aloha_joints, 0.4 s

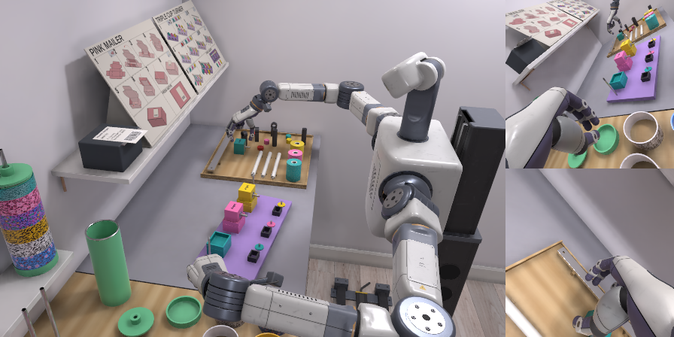R joints 89 72 -86 88 88 -54 0, 609 -433 122, 4 -2 -100, 96 28 3, 60, tips 15 9 124, 24 84 125, 6 84 125, -10 40 66, -22 39 60. L joints 37 87 -31 90 138 -68 -66, 489 424 172, 17 -29 -94, -47 81 -34, 5, tips 15 -37 124, 24 -57 125, 6 -56 126, -10 -40 66, -22 -39 60. Torso joints 579. Base. Camera 290 1060 861, 15 -85 -50, -98 -18 1
[0.648, 1.516, -0.543, 1.574, 2.406, -1.178, -1.155, 0.05, 0.015, -0.037, 0.124, 0.024, -0.057, 0.125, 0.006, -0.056, 0.126, -0.010, -0.040, 0.066, -0.022, -0.039, 0.060, 1.553, 1.259, -1.505, 1.540, 1.542, -0.945, -0.008, 0.62, 0.015, 0.009, 0.124, 0.024, 0.084, 0.125, 0.006, 0.084, 0.125, -0.010, 0.040, 0.066, -0.022, 0.039, 0.060, 0.579, 0.000, 0.000, 0.000]

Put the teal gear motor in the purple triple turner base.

[0.649, 1.517, -0.542, 1.574, 2.406, -1.179, -1.154, 0.05, 0.015, -0.037, 0.124, 0.024, -0.057, 0.125, 0.006, -0.056, 0.125, -0.010, -0.041, 0.066, -0.021, -0.039, 0.060, 1.532, 1.216, -1.517, 1.276, 1.525, -0.931, 0.045, 0.62, 0.015, 0.009, 0.124, 0.024, 0.084, 0.125, 0.006, 0.084, 0.125, -0.010, 0.040, 0.066, -0.021, 0.039, 0.059, 0.579, 0.000, 0.000, 0.000]
